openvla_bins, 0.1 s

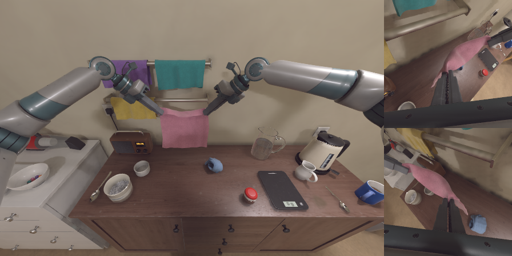R 69 -74 600, -58 48 66, 77 5 64, 4. L -150 -74 600, 58 48 66, 77 -5 -64, 3. Base. Head 0 35. Camera 802, 0 -82 -58

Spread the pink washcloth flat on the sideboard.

128 128 128 128 128 128 9 128 128 128 128 128 128 8 128 128 128 128 128
